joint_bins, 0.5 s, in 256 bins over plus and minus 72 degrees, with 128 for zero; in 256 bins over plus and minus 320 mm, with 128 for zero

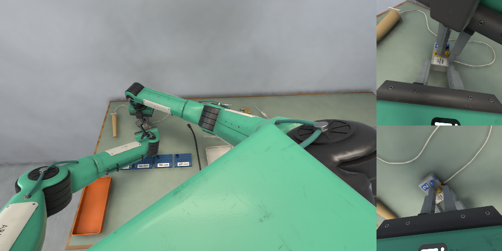R joints 47 14 -49 57 -139 86 70, 701 -170 38, 1 0 -100, -66 -76 -1, 17. L joints 59 -8 -117 56 -2 -53 -68, 676 -154 19, 85 -19 -50, -22 -98 0, 34. Torso joints 834. Base. Head -35 54. Camera 117 -43 765, 48 -34 -81, -57 -82 0

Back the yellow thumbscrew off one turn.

127 127 131 128 125 128 149 39 128 128 128 128 128 128 128 56 128 128 128 128 128 128
